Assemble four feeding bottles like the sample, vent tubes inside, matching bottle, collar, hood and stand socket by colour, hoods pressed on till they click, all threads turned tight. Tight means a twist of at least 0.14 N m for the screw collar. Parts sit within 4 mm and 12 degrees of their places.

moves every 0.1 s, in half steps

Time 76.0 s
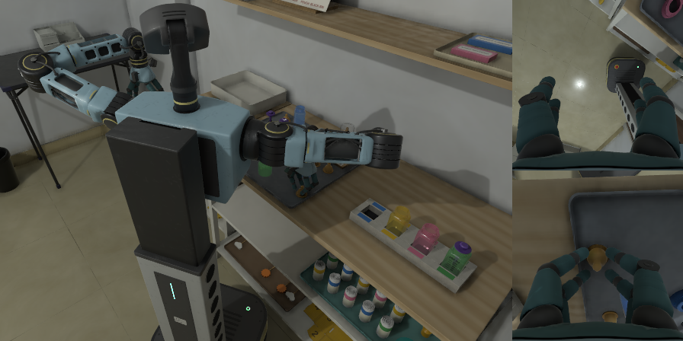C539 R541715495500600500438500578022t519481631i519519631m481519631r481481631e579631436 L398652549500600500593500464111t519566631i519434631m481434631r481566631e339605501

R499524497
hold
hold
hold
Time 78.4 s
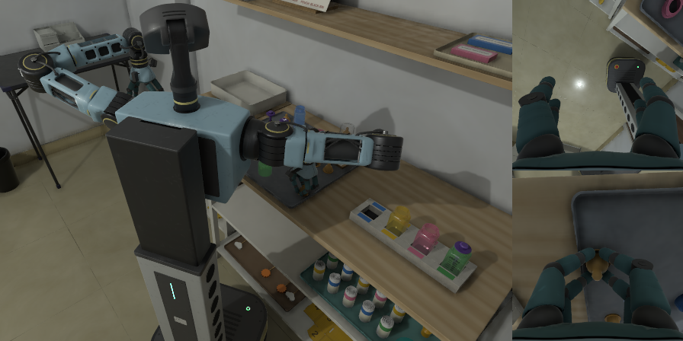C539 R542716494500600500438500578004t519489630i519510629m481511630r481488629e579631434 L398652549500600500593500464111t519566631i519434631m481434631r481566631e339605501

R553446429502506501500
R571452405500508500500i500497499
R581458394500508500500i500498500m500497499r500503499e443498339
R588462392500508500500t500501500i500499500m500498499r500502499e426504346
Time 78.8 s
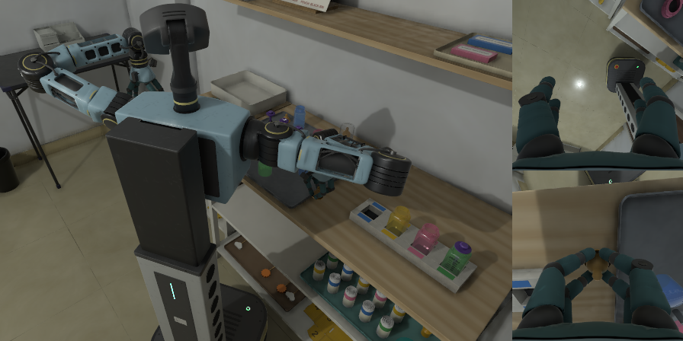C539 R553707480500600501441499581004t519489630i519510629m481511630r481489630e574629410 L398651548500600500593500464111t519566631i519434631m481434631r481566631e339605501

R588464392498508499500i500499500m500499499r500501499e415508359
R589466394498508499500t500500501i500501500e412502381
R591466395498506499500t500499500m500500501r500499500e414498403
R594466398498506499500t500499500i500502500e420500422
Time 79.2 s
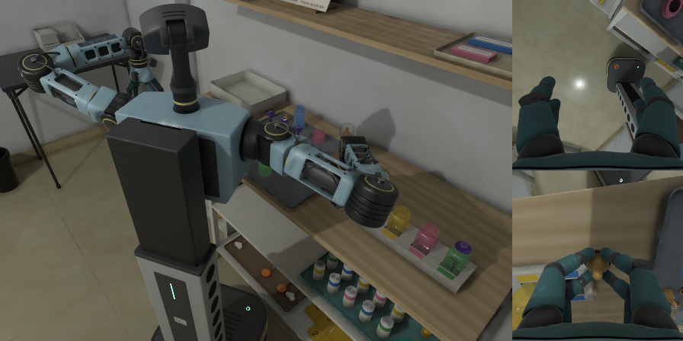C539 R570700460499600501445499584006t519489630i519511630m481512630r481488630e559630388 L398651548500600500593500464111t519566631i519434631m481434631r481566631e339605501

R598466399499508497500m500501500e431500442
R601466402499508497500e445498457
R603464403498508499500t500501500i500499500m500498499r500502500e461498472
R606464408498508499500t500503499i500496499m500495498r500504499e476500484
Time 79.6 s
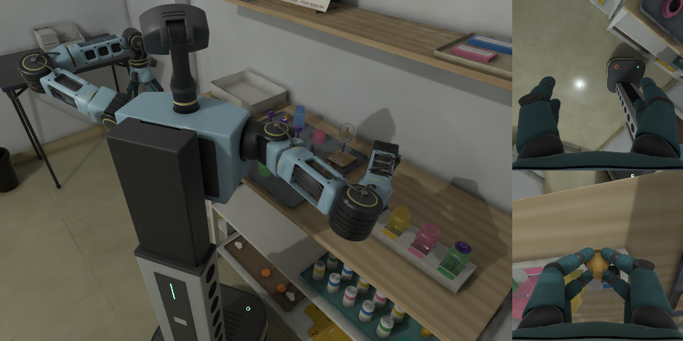C539 R587694444499600501449499586007t519489630i519512630m481512630r481488630e548630379 L398651548500600500593500464111t519566631i519434631m481434631r481566631e339605501

R609464411498508499500i500495498m500494498r500506498
R612466414499508497500t500503499r500505498
R613464417499508497500t500502499i500498499m500497499r500503499
R614464421499508497500t500501500i500499500m500499500r500501500e526494517
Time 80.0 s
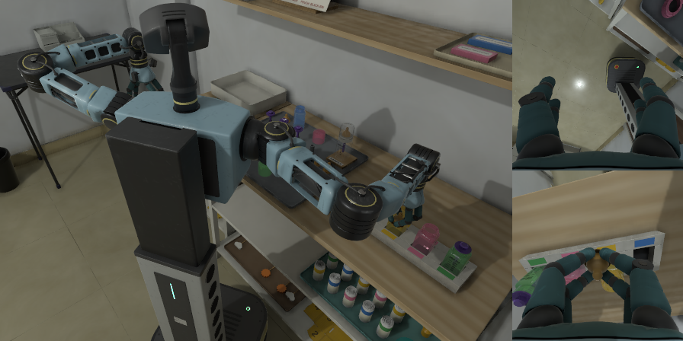C539 R606689429499600501453499588005t519490630i519510629m481511630r481489630e548629379 L398651548500600500593500464111t519566631i519434631m481434631r481566631e339605501

R617464424499508497500i500500501e538498527
R618464427499506497500t500500501m500499500r500501500e549500537
R620464428499506497500i500501500m500500499r500499500
R617468431499508497500t500499500m500501500
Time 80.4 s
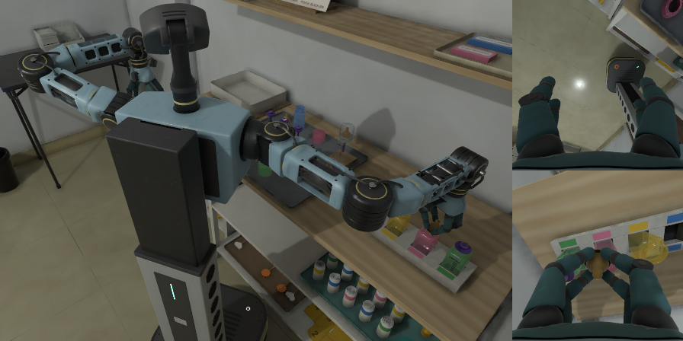C539 R626683416499600501457498590007t519489631i519512630m481512630r481488630e555628385 L398651548500600500593500464111t519566631i519434631m481434631r481566631e339605501

R611474435499508497500i500501500
R591486447497508497500
R567498463497508497500
R538502479
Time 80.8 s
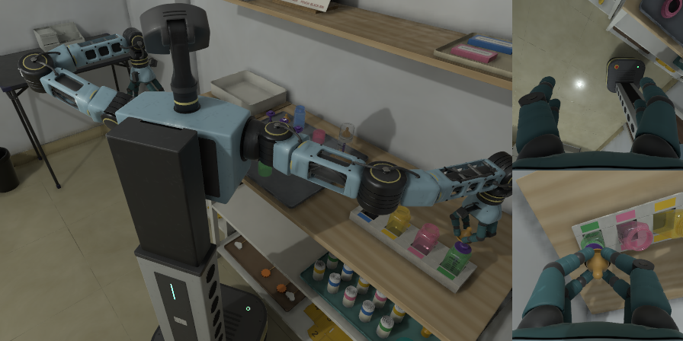C539 R641681408499600501461498592008t519488630i519512630m481513630r481487630e565627395 L398651548500600500593500464111t519566631i519434631m481434631r481566631e339605501

Rt500501500i500499500m500499500r500501500
Rm500498500
hold
Rm500499500
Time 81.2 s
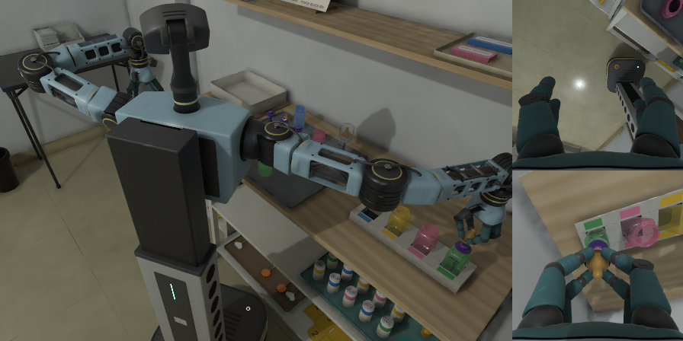C539 R642681407500600500462500592007t519489631i519512630m481512631r481488630e566627397 L398651548500600500593500464111t519566631i519434631m481434631r481566631e339605501

R498502499i500501500
R498512499t499500500m500501500r500499500
R497524501
R497534501t500499500
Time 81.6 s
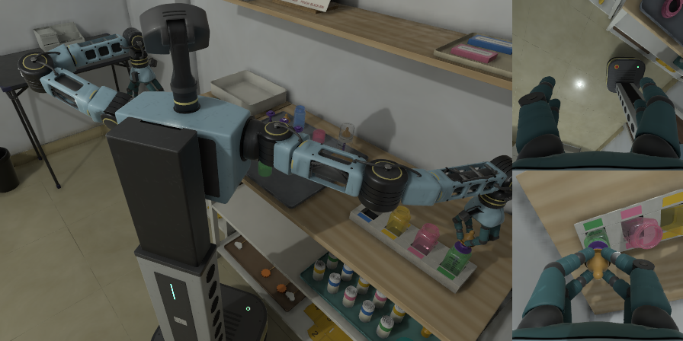C539 R642684407500600500462500592008t518489631i519512630m481513631r481487630e566627397 L398651548500600500593500464111t519566631i519434631m481434631r481566631e339605501

R497536501
R498534499
R498526499
R498516499m500499500r500501500
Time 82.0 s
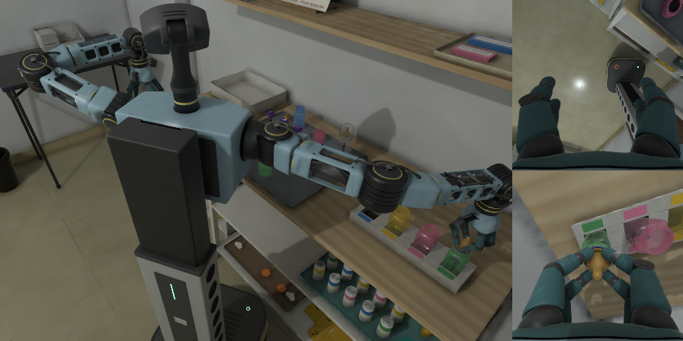C539 R642689407500600500462500592008t519488631i519512630m481513631r481487630e567628397 L398651548500600500593500464111t519566631i519434631m481434631r481566631e339605501

Rt500501500i500499500r500502500
Ri500498500m500498500
Rt500502499m500498499r500503499
Rr500502499
Rt500501500i500499500m500499500r500501500
Rt499500500
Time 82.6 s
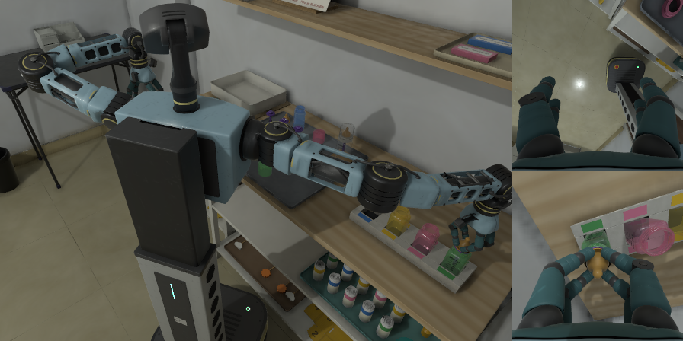C539 R642690407500600500462500592007t519489630i519512631m481513630r481487630e567628397 L398652548500600500593500464111t519566631i519434631m481434631r481566631e339605501

Ri500500499
Rt499497500i500502500m500502500r500498500
Rt500493500i500507500m500506500r500493500
Rt500490501i500509501m500509501r500491501
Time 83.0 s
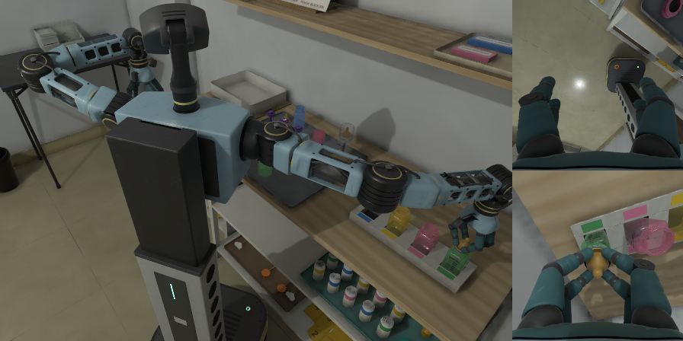C539 R642690407500600500462500592011t519486630i519513630m481513630r481487630e567628397 L398652548500600500593500464111t519566631i519434631m481434631r481566631e339605501

Rt500490501i500510501m500510501r500490501
Ri500509501m500510501
Rt500498500m500509501r500497500
Ri500502500
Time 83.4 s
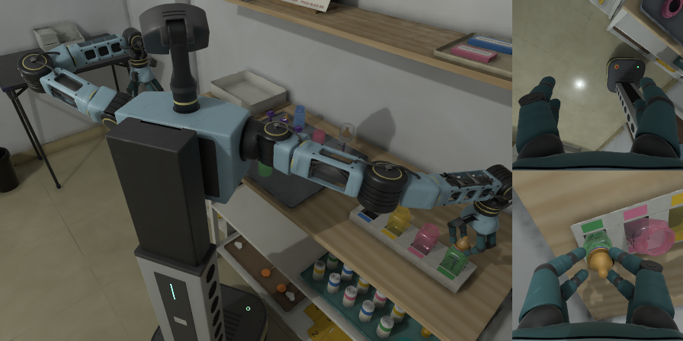C539 R642690407500600500462500592030t519477631i519523631m481520630r481477631e567628397 L398651548500600500593500464111t519566631i519434631m481434631r481566631e339605501

R498498499i500499500m500508501
R498480499m500503501
R498454499t500494500i500505500m500505500r500493500
R496420507t500483500i500517500m500514500r500482500
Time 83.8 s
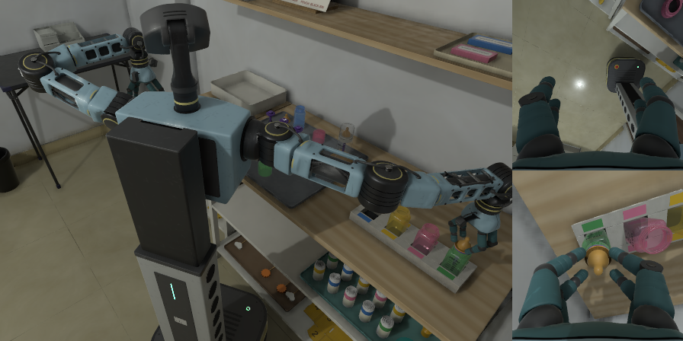C539 R642687407500600500462500592032t519476631i519524631m481527631r481476631e566628397 L398651548500600500593500464111t519566631i519434631m481434631r481566631e339605501

R491400520
R481406553
R470426585r500495500e500496500
R462454612e503502503
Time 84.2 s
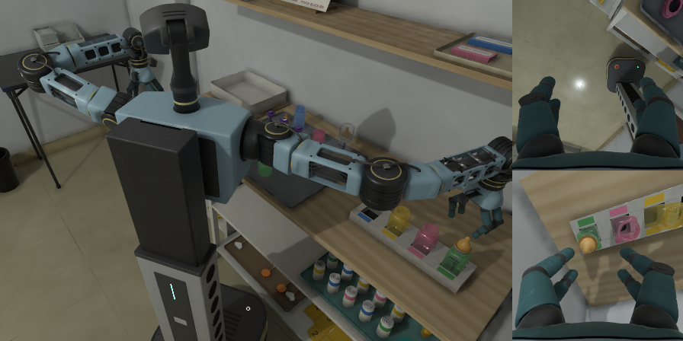C539 R640672415500600500462500592062t519460631i519539631m481539631r481461631e566625396 L398651548500600500593500464111t519566631i519434631m481434631r481566631e339605501

R457472625e507504511
R456488629e512502516
R456498629
R459512626
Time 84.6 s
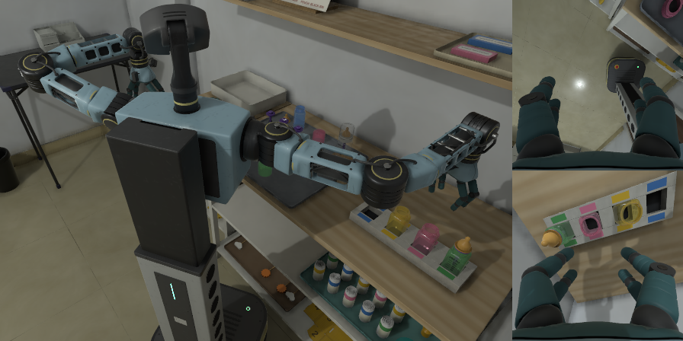C539 R633669436500600499462501592063t519460631i519540631m481540631r481460631e568626399 L398651548500600500593500464111t519566631i519434631m481434631r481566631e339605501

R461526614
R470540585
R479546552
R489534522
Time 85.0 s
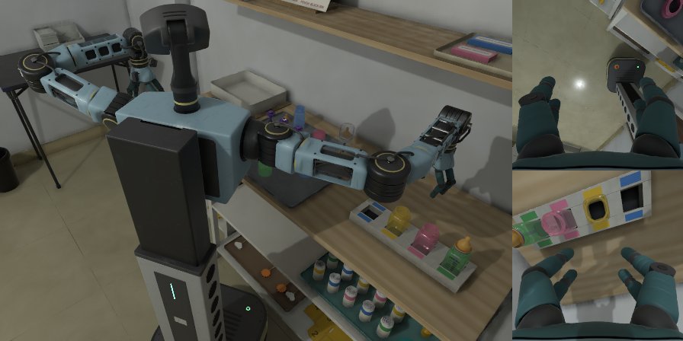C539 R628675452500600499462501592063t519460631i519540631m481540631r481460631e570626403 L398652549500600500593500464111t519566631i519434631m481434631r481566631e339605501

hold
hold
R498500499
hold
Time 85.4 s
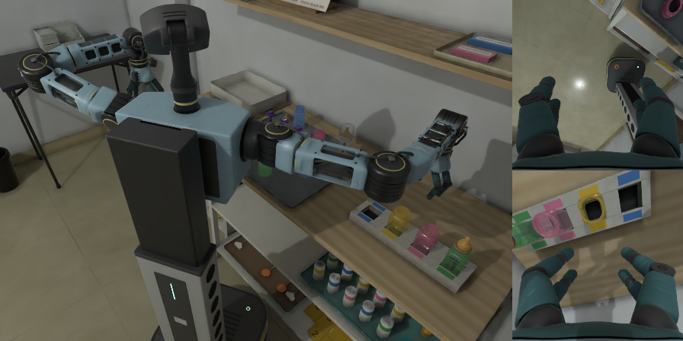C539 R628677453500600500462500592063t519460631i519540631m481540631r481460631e570626403 L398651548500600500593500464111t519566631i519434631m481434631r481566631e339605501

B501501501
B507506508
B518515520
B530526534
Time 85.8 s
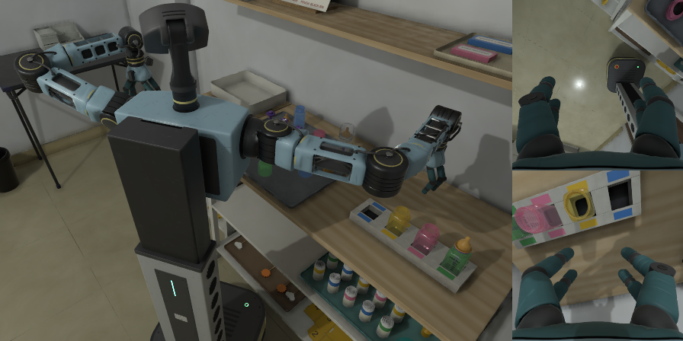C539 R626677464499600501458499591063t519460631i519540631m481540631r481460631e570626410 L393651550500600501595501468111t519566631i519434631m481434631r481566631e336605502

B538534543
B541536545
B537532541
B528524531
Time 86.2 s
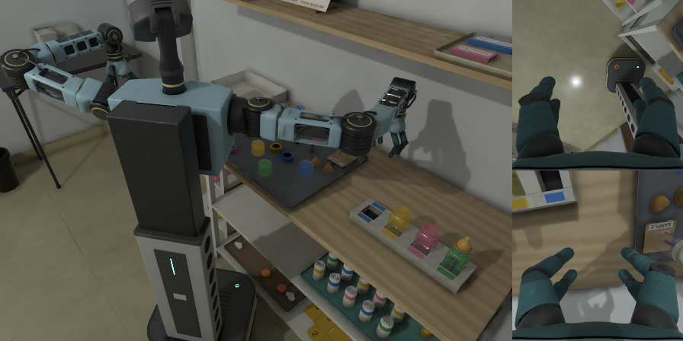C539 R612677509500600499447501585063t519460631i519540631m481540631r481460631e565626445 L370652566500600499598499480111t519566631i519434631m481434631r481566631e321605508

B515513517
hold
hold
hold
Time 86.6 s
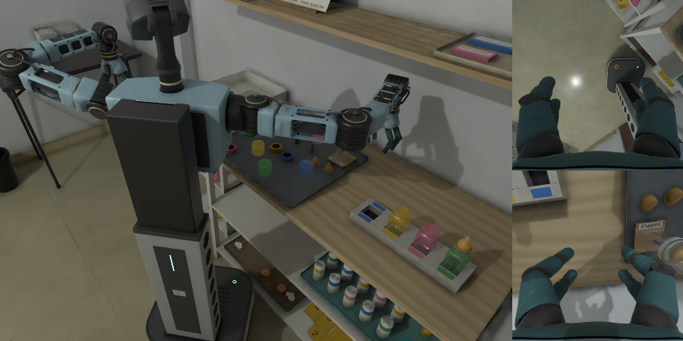C539 R611677512500600500446500584064t519460631i519540631m481540631r481460631e563626453 L368651564500600500598500482111t519566631i519434631m481434631r481566631e317605508

hold
hold
R494496504
hold
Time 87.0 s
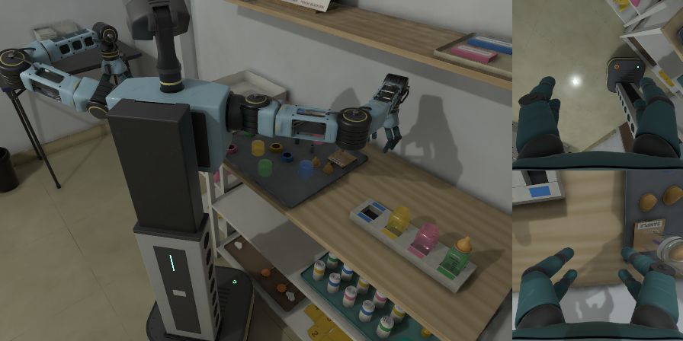C539 R610677513500600500446500584064t519460631i519540631m481540631r481460631e563626453 L368652566500600500598500482111t519566631i519434631m481434631r481566631e318605509

hold
hold
hold
hold
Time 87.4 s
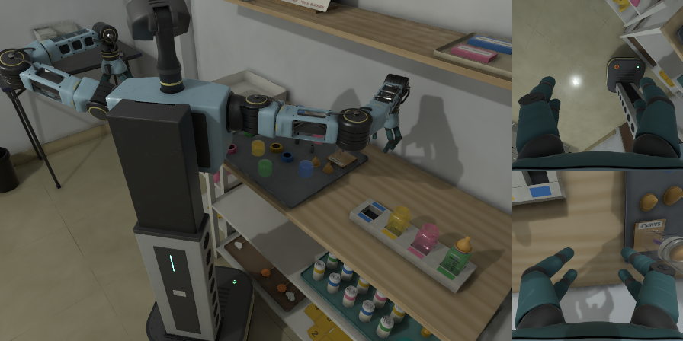C539 R611677513500600500446500584064t519460631i519540631m481540631r481460631e563626453 L368651565500600500598500482111t519566631i519434631m481434631r481566631e318605509

hold
R491484510501492496500
R482470524504482495500
R463464555504476493500
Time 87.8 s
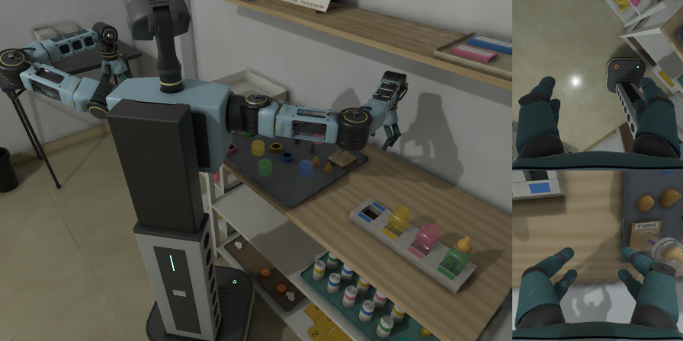C539 R609674516502600501441500581064t519460631i519540631m481540631r481460631e563626453 L368651565500600500598500482111t519566631i519434631m481434631r481566631e318605509

R448470584504472493500
R436482605506472496500
R431494616506472496500
R428500618506474496500
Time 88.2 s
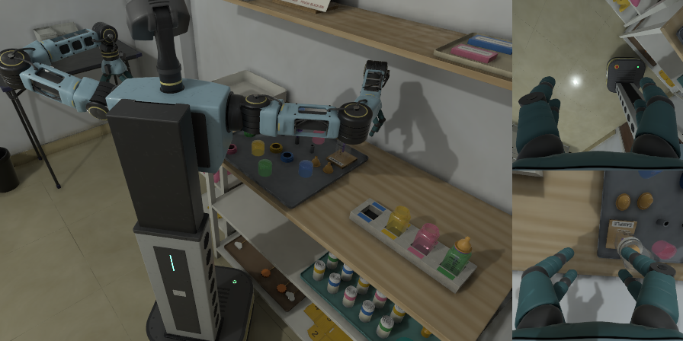C539 R599671534505600504428500570064t519460631i519540631m481540631r481460631e565625460 L368652566500600500598500482111t519566631i519434631m481434631r481566631e318605509

R426502617506474496500
R427500615508474496500
R429500616508474496500
R428500618508472496500
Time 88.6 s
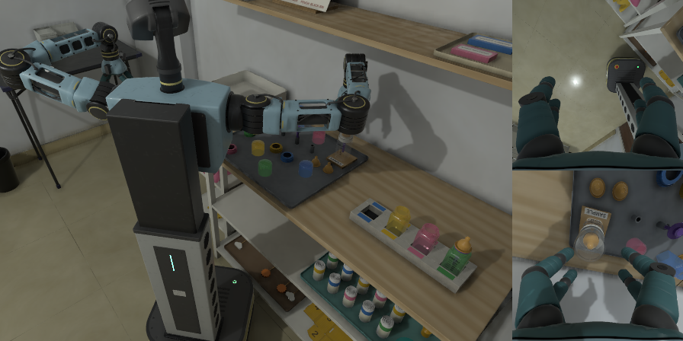C539 R587672554506599508418501558064t519460631i519540631m481540631r481460631e567626474 L368651566500600500598500482111t519566631i519434631m481434631r481566631e318605509

R428502618508472496500
R428502618509472497500e489498591 Le500500500
R429502616509474497500
R431500616510474495500
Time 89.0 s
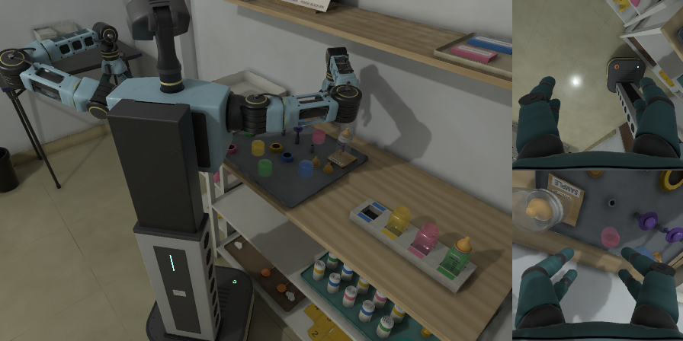C539 R575672575506599513410500544064t519460631i519540631m481540631r481460631e565626490 L368652566500600500598500482111t519566631i519434631m481434631r481566631e318605509

R431500616509474497500
R430500618509474497500
R428502618509472497500
R431508616509472497500
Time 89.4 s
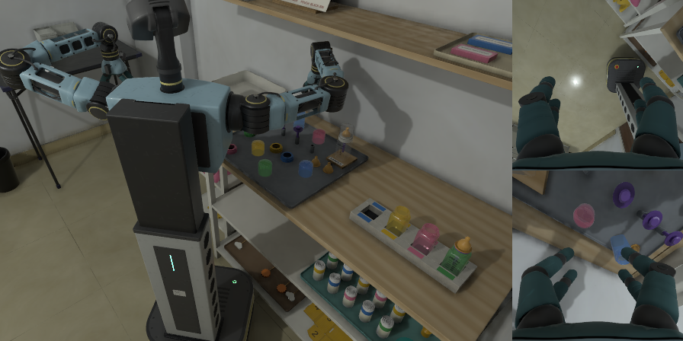C539 R563673596506598519404500529064t519460631i519540631m481540631r481460631e559626507 L368652566500600500598500482111t519566631i519434631m481434631r481566631e318605508

R432518612509474497500
R440542600509474499500
R449564585509474499500
R468574555511474499500
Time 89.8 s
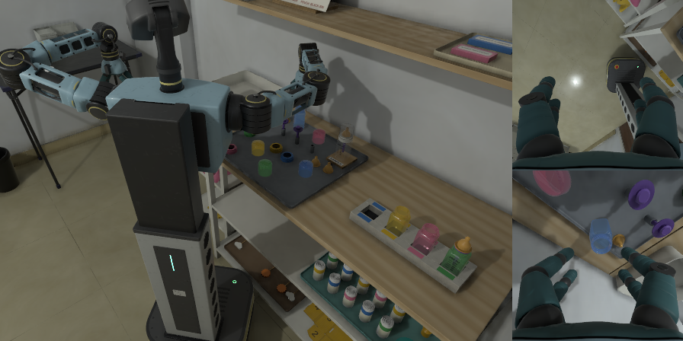C539 R553679612503597523401500515064t519460631i519540631m481540631r481460631e548629523 L368652566500600500598500482111t519566631i519434631m481434631r481566631e318605508

R484570529511474497500e484526516
R498546508
hold
hold
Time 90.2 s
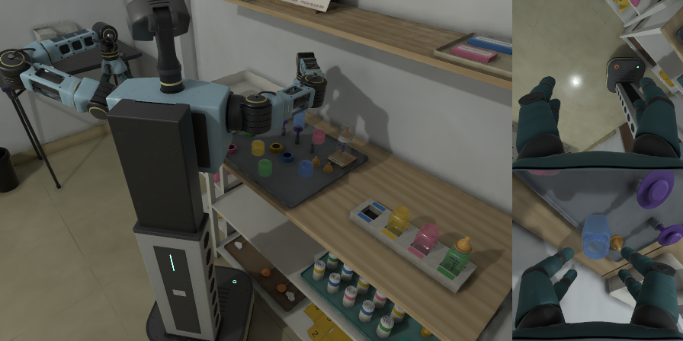C539 R551688616501596527400500504064t519460631i519540631m481540631r481460631e546632524 L368651566500600500598500482111t519566631i519434631m481434631r481566631e318605508

hold
hold
R503514497
R504530495
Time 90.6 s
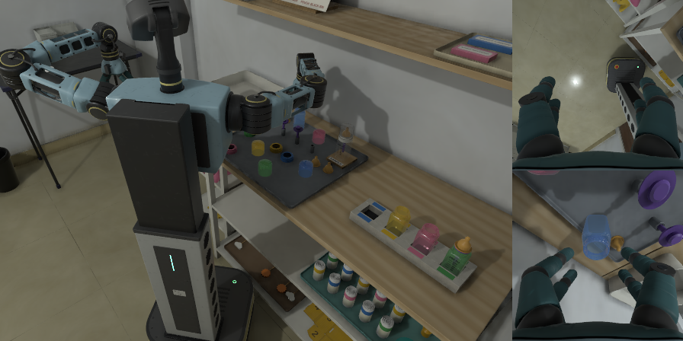C539 R551689616501596528400500504064t519460631i519540631m481540631r481460631e546632524 L368652566500600500598500482111t519566631i519434631m481434631r481566631e318605508

R504554495
R501568496
R501568498
R501556498
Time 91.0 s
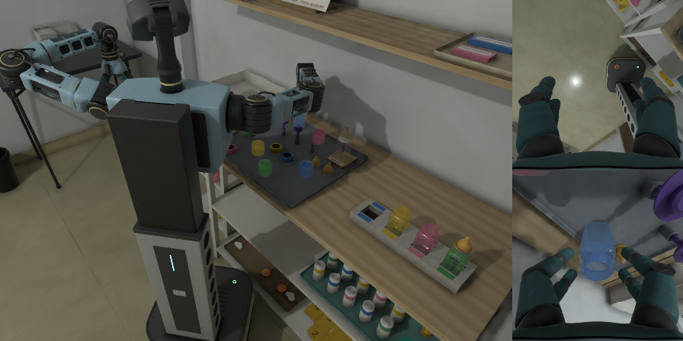C539 R552700616501596527400500504064t519460631i519540631m481540631r481460631e545637525 L368652566500600500598500482111t519566631i519434631m481434631r481566631e318605508

R501536498
R499518497
hold
hold
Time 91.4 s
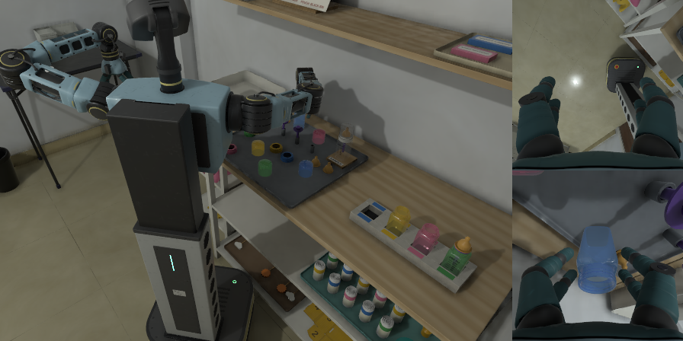C539 R551704616501596528400500504064t519460631i519540631m481540631r481460631e544639525 L368652566500600500598500482111t519566631i519434631m481434631r481566631e318605508

hold
Rt500505500i500495500m500495500r500505500
hold
Rt500505500i500495500m500495500
Rt500505500i500495500m500495500r500505500
Rt500505500i500495500m500495500r500505500
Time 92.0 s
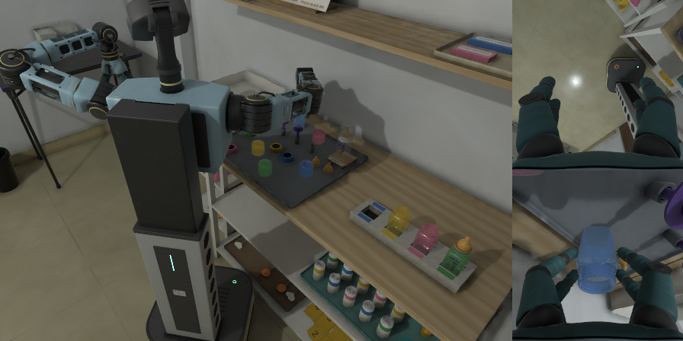C539 R551704616501596528400500504051t519467631i519534631m481534631r481466631e544639525 L368652566500600500598500482111t519566631i519434631m481434631r481566631e318605508

Rt500505500i500495500m500495500r500505500
Rt500500499i500499500m500495500r500505500
Rt500503499i500494499m500494499r500506499
Rt500510498i500484497m500485497r500515497
Rt500517496i500475493m500476493r500524493
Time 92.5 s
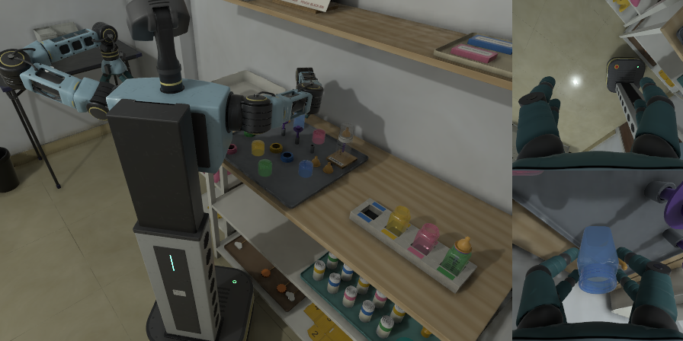C539 R551704616501596528400500504048t519468631i519532631m481531631r481468631e544639525 L368652566500600500598500482111t519566631i519434631m481434631r481566631e318605508

Rt500517496i500474492m500475492r500526492
Ri500474493
Rm500476493r500524493
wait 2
R501480496500506500500
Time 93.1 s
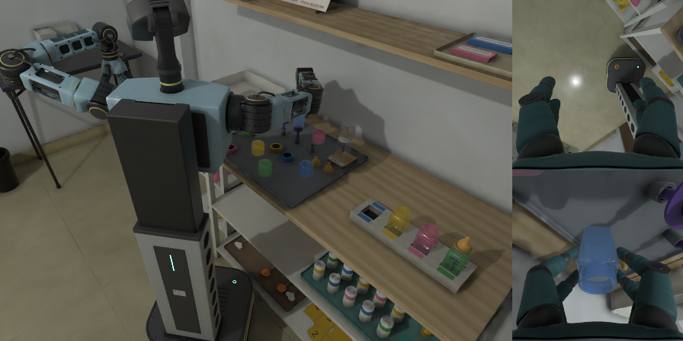C539 R551704616501596528400500504046t519470630i519532631m481530631r481470631e544639525 L368652566500600500598500482111t519566631i519434631m481434631r481566631e318605508

R501456496500516500500
R499424496500528500500
R499402489500538500500
R502392469500544500500e530452474
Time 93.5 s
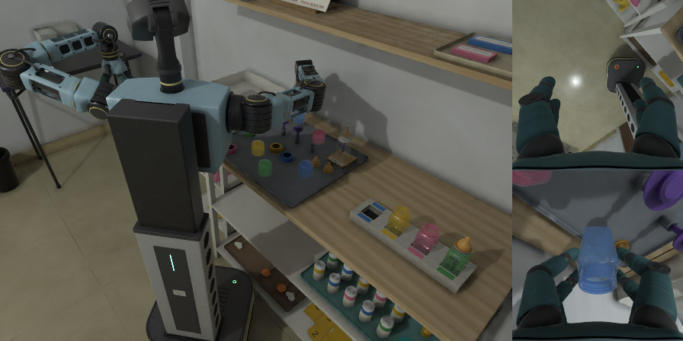C539 R552694615505596527402500518046t519470630i519532631m481530631r481470631e546635524 L368652566500600500598500482111t519566631i519434631m481434631r481566631e318605508

R505396447500546500500e543450459
R510418417500546500500
R514448393499546502500
R517474377499546502500
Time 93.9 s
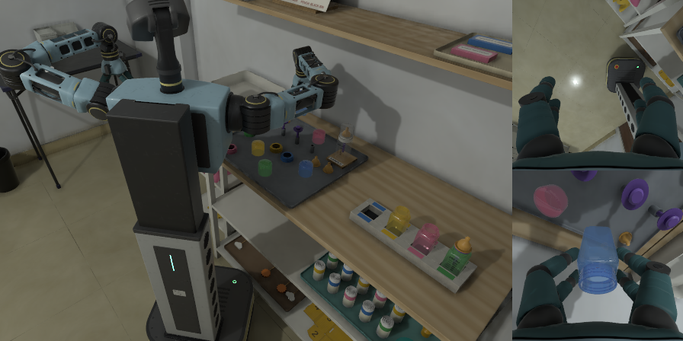C539 R553679604513596525410500544046t519470630i519532631m481530631r481470631e555628514 L368652566500600500598500482111t519566631i519434631m481434631r481566631e318606508

R519494371499546502500
R519504371497546501500
R519508371497546501500
R519508371497548501500
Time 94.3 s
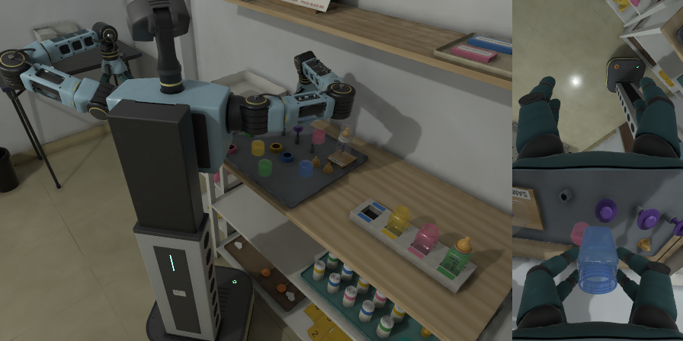C539 R556678582519596522425500566046t519470630i519532631m481530631r481470631e564628496 L368651566500600500598500482111t519566631i519434631m481434631r481566631e318606508

R521508372497548501500
R522508373497548501500
R525508371497546501500
R529508373497546501500
